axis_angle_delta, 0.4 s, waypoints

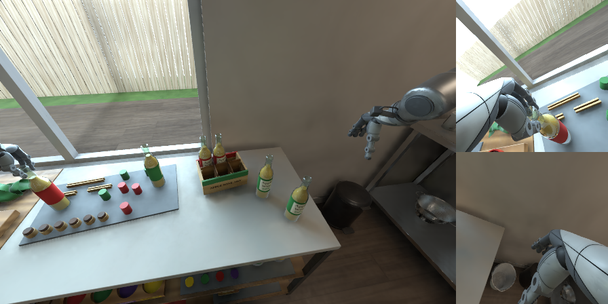R 606 -432 1133, 0 0 -100, 98 -20 0, 104, tips 9 -10 133, 25 112 135, 7 113 135, -11 113 131. L 561 732 1032, 0 0 -100, -90 -43 0, 19, tips 15 -31 134, 26 -68 136, 6 -65 135, -11 -45 61. Base. Camera 139 2 1488, 76 1 -65, 1 -100 0

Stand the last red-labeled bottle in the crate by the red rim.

right position: 0.0 0.0 0.0; rotation: 0.97 -0.25 0.04 0.1; thumb: 0.0 0.0 0.0; ring: 0.0 0.0 0.0
left position: 0.0 0.0 0.4; rotation: 1.00 -0.02 0.06 0.2; gripper: 0.4; thumb: 0.2 -3.0 -1.1; index: -0.3 1.8 -0.6; middle: 0.0 1.3 -0.5; ring: 0.0 -0.1 -0.1
base: 0.0 0.0 0.0
